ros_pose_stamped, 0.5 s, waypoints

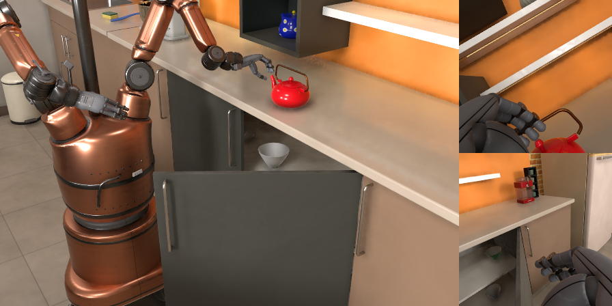R 411 -89 1107, -39 71 -59, 89 45 -5, 81, tips 13 -10 103, 18 89 104, 3 90 105, -11 90 102. L 349 537 1064, 36 55 -75, 10 -82 -56, 27, tips 13 -20 104, 18 -59 105, 3 -59 105, -10 -60 102. Camera 1790 -591 1685, -74 49 -46, 56 83 -2
right_pose: {position: {x: 0.4106, y: -0.0888, z: 1.1071}, orientation: {x: -0.476, y: -0.753, z: -0.219, w: 0.397}}
right_gripper: {position: 0.0806}
right_thumb: {thumb_x: 0.0125, thumb_y: -0.0103, thumb_z: 0.1033}
right_index: {index_x: 0.0178, index_y: 0.0890, index_z: 0.1043}
right_middle: {middle_x: 0.0033, middle_y: 0.0896, middle_z: 0.1053}
right_ring: {ring_x: -0.0106, ring_y: 0.0899, ring_z: 0.1022}
left_pose: {position: {x: 0.3492, y: 0.5366, z: 1.0638}, orientation: {x: -0.936, y: 0.007, z: -0.188, w: 0.297}}
left_gripper: {position: 0.0266}
left_thumb: {thumb_x: 0.0129, thumb_y: -0.0199, thumb_z: 0.1045}
left_index: {index_x: 0.0176, index_y: -0.0591, index_z: 0.1052}
left_middle: {middle_x: 0.0035, middle_y: -0.0590, middle_z: 0.1054}
left_ring: {ring_x: -0.0105, ring_y: -0.0598, ring_z: 0.1023}

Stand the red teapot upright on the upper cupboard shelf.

right_pose: {position: {x: 0.3959, y: -0.0874, z: 1.1019}, orientation: {x: -0.449, y: -0.766, z: -0.179, w: 0.424}}
left_pose: {position: {x: 0.3181, y: 0.5285, z: 1.0666}, orientation: {x: -0.924, y: 0.004, z: -0.029, w: 0.381}}
left_gripper: {position: 0.0271}
left_thumb: {thumb_x: 0.0129, thumb_y: -0.0198, thumb_z: 0.1045}
left_index: {index_x: 0.0176, index_y: -0.0590, index_z: 0.1057}
left_middle: {middle_x: 0.0035, middle_y: -0.0592, middle_z: 0.1054}
left_ring: {ring_x: -0.0105, ring_y: -0.0597, ring_z: 0.1023}
